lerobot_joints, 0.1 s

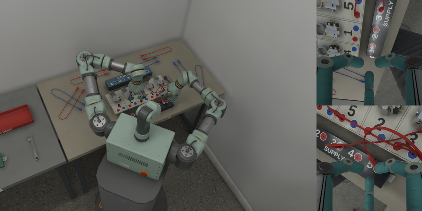R joints 87 18 -95 76 -94 80 -105, 542 16 86, -12 40 -91, 70 -62 -37, 24, tips 0 -20 133, 17 10 133, -17 10 133. L joints 105 43 -94 127 -112 107 -40, 384 169 187, 0 0 -100, 0 -100 0, 23, tips 0 20 132, 17 -10 132, -17 -10 132. Torso joints 380. Base. Camera -560 -156 1540, 57 11 -81, 34 -93 11
{"right_j1.pos": 87.1, "right_j2.pos": 17.9, "right_j3.pos": -94.8, "right_j4.pos": 76.3, "right_j5.pos": -94.4, "right_j6.pos": 79.9, "right_j7.pos": -105.2, "right_grip.pos": 17, "right_thumb_x.pos": 0.0, "right_thumb_y.pos": -20.0, "right_thumb_z.pos": 132.7, "right_index_x.pos": 17.1, "right_index_y.pos": 10.1, "right_index_z.pos": 132.5, "right_middle_x.pos": -17.1, "right_middle_y.pos": 10.1, "right_middle_z.pos": 132.7, "left_j1.pos": 104.7, "left_j2.pos": 42.7, "left_j3.pos": -93.6, "left_j4.pos": 127.2, "left_j5.pos": -111.9, "left_j6.pos": 107.4, "left_j7.pos": -40.2, "left_grip.pos": 16, "left_thumb_x.pos": 0.0, "left_thumb_y.pos": 19.7, "left_thumb_z.pos": 132.5, "left_index_x.pos": 16.8, "left_index_y.pos": -9.8, "left_index_z.pos": 132.2, "left_middle_x.pos": -17.1, "left_middle_y.pos": -9.9, "left_middle_z.pos": 132.3, "t1.pos": 379.7, "forward.pos": 0.0, "left.pos": 0.0, "turn_left.pos": 0.0}

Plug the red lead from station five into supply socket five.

{"right_j1.pos": 90.1, "right_j2.pos": 14.2, "right_j3.pos": -99.0, "right_j4.pos": 76.4, "right_j5.pos": -98.4, "right_j6.pos": 81.9, "right_j7.pos": -101.4, "right_grip.pos": 17, "right_thumb_x.pos": 0.0, "right_thumb_y.pos": -19.9, "right_thumb_z.pos": 132.7, "right_index_x.pos": 17.2, "right_index_y.pos": 10.2, "right_index_z.pos": 132.5, "right_middle_x.pos": -17.4, "right_middle_y.pos": 10.4, "right_middle_z.pos": 132.8, "left_j1.pos": 104.7, "left_j2.pos": 42.8, "left_j3.pos": -93.6, "left_j4.pos": 127.2, "left_j5.pos": -111.9, "left_j6.pos": 107.3, "left_j7.pos": -40.2, "left_grip.pos": 16, "left_thumb_x.pos": 0.0, "left_thumb_y.pos": 19.9, "left_thumb_z.pos": 132.6, "left_index_x.pos": 17.3, "left_index_y.pos": -9.8, "left_index_z.pos": 132.2, "left_middle_x.pos": -17.2, "left_middle_y.pos": -9.9, "left_middle_z.pos": 132.2, "t1.pos": 379.7, "forward.pos": 0.0, "left.pos": 0.1, "turn_left.pos": 0.0}
